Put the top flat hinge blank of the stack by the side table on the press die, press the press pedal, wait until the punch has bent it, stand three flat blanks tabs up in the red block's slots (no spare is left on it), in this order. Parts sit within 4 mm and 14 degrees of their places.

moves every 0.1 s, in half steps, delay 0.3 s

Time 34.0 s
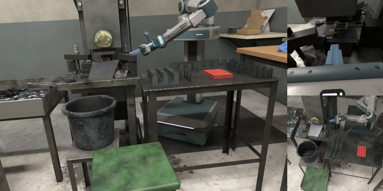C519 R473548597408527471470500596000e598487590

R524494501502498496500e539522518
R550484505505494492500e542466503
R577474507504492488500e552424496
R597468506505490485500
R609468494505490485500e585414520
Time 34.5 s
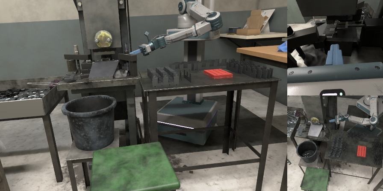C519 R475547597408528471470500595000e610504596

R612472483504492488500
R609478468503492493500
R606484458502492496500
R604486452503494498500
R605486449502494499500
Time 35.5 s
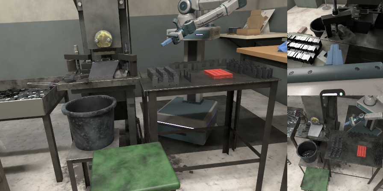C519 R528534584418541461456499590000e654473619

R604488448501494497500
R604488448501494497500
R603486450502494499500
R603486450500492500500
R603486450500492500500e517492543
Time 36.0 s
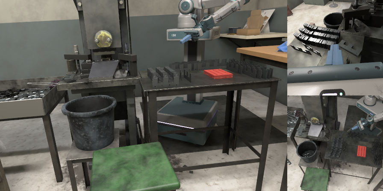C519 R556530571421543456451499587000e668466639

R603488450501494497500e513496537
R603488450501494497500
R602488449502492499500
R604484448500492500500
R602486449499494498500
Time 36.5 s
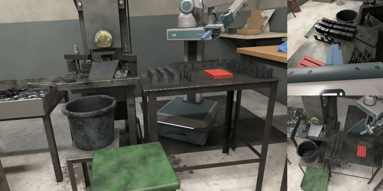C519 R581526559424544452446499584000e673464651

R603486450501494497500e501500502
R602486451502494499500
R598488453502494499500
R577492462499494498500
R553494472499494498500
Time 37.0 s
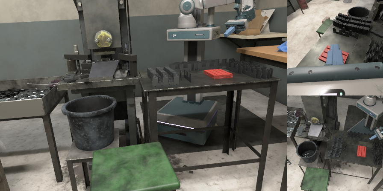C519 R609523545428546448442500581000e674464654

R528498485
hold
hold
R498502501
hold
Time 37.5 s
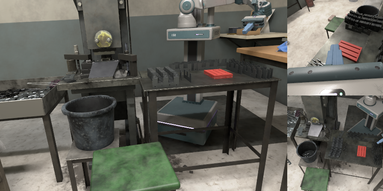C519 R630519535431547445438500578000e673465650

hold
B501500497
B503500490
B507500477
B511500464
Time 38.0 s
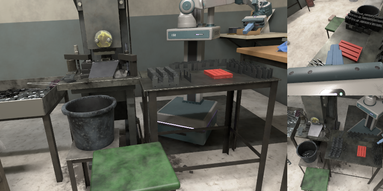C519 R630520535431547445437500578000e673465650

R494502499 B515499452
R494502499 B518499443
B520499436
B522499431
R499502501500502500500 B524498425
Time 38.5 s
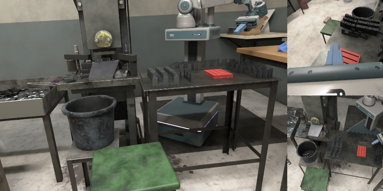C519 R612519528426547451445500584000e666465639

R497502500 B525498420
B526498419
B526498420
B525498423
B523498426
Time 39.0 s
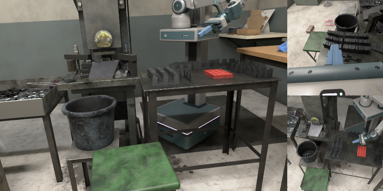C519 R560520519416547473470500595000e641465612

B521498433
B519499441
B517499450
B514499460
R503502499 B510499470
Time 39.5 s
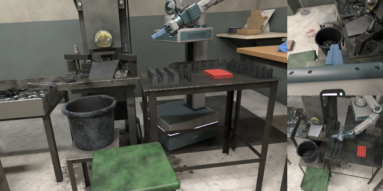C519 R504520525412547498497500600000e608465591

B505499482
R504500499500498500500
R504500499
hold
hold
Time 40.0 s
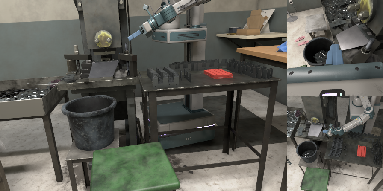C519 R478520533412547510511500599000e589465584

R500502502
hold
hold
B500500500
hold
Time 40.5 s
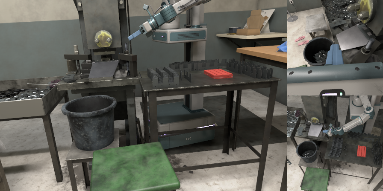C519 R478519532412547509510500599000e590465585

hold
hold
hold
hold
hold
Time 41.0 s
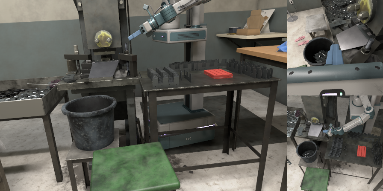C519 R478519533412547509510500599000e590465585

hold
R485510502497508503500
R469518507495518505500
R454528511494526509500
R445532513491532510500
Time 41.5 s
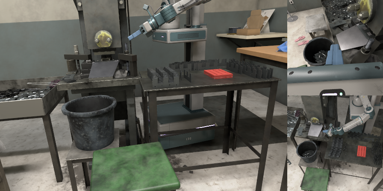C519 R478519533412547509510500599000e590465585

R441534514489534512500
R438534518489534512500
R442532527487534511500
R442528533485534511500
R443528540485534511500e429536495
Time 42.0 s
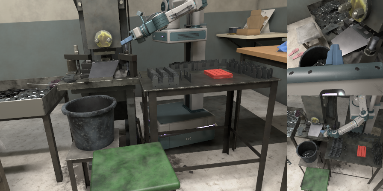C519 R468525535413542525531507595000e576477579

R444528544485534511500
R446526542485532511500
R451524541487530509500
R461520534490524508500
R472516522493518504500
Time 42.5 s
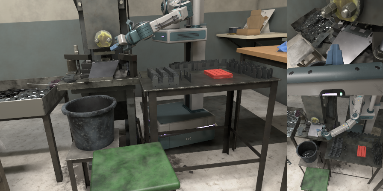C519 R451533544421537549559525577000e556488576

R487508509495510503500
R495504503
hold
hold
hold
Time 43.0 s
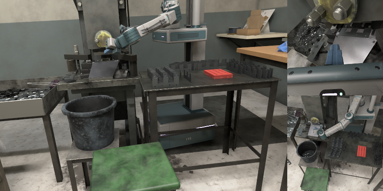C519 R442538551430537561571534561000e541492577

hold
hold
hold
hold
hold
